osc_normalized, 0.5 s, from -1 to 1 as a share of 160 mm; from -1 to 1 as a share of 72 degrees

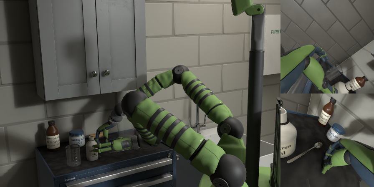R 750 -334 16, 0 0 -100, 99 -17 0, 28, tips 14 19 147, 23 62 143, 6 63 143. L 656 -105 121, 91 -33 -24, -34 -94 0, 97, tips 15 15 143, 23 -97 143, 6 -97 144. Camera 44 1254 664, 29 -94 -20, -96 -29 -3

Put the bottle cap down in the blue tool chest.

[0.000, -0.001, 0.000, 0.000, 0.000, 0.000, 0.40, -0.004, -0.133, 0.002, 0.009, 0.093, 0.026, 0.000, 0.067, 0.019, 0.000, -0.001, 0.000, 0.000, 0.000, 0.000, -0.64, 0.000, 0.000, 0.000, 0.000, 0.000, 0.000, 0.000, 0.000, 0.000]
